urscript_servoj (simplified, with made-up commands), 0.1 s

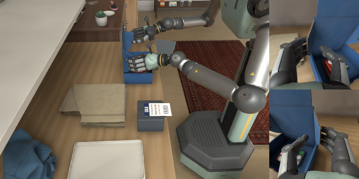R joints -5 33 -19 124 -2 -31 120, 601 -145 148, 91 33 -25, 34 -94 1, 29, tips 0 -25 145, 23 23 147, 0 23 146, -23 23 146. L joints 30 48 -68 120 24 -36 133, 612 90 147, 89 -39 -25, -41 -91 1, 30, tips 0 25 145, 23 -23 147, 0 -23 147, -23 -24 146. Torso joints 732. Base. Camera 621 1012 721, -2 -77 -64, -100 3 -1
right: servoj([-0.0933, 0.5672, -0.3344, 2.1560, -0.0380, -0.5364, 2.0907])
right: rq_move(195)
right: set_thumb([0.000, -0.025, 0.145])
right: set_index([0.023, 0.023, 0.147])
right: set_middle([0.000, 0.023, 0.146])
right: set_ring([-0.023, 0.023, 0.146])
left: servoj([0.5189, 0.8334, -1.1833, 2.0925, 0.4131, -0.6339, 2.3214])
left: rq_move(195)
left: set_thumb([0.000, 0.025, 0.145])
left: set_index([0.023, -0.023, 0.147])
left: set_middle([0.000, -0.023, 0.147])
left: set_ring([-0.023, -0.024, 0.146])
set_torso([0.732])
set_base([0.000, 0.000, 0.0000])

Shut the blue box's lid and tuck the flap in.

right: servoj([-0.1072, 0.6335, -0.2976, 2.1538, -0.1166, -0.4621, 2.1648])
right: rq_move(192)
right: set_thumb([0.000, -0.026, 0.145])
right: set_middle([0.000, 0.025, 0.146])
right: set_ring([-0.023, 0.024, 0.146])
left: servoj([0.5295, 0.8922, -1.1735, 2.1019, 0.3274, -0.5659, 2.3951])
left: set_middle([0.000, -0.024, 0.147])
left: set_ring([-0.023, -0.023, 0.146])
set_base([0.000, 0.000, 0.0002])
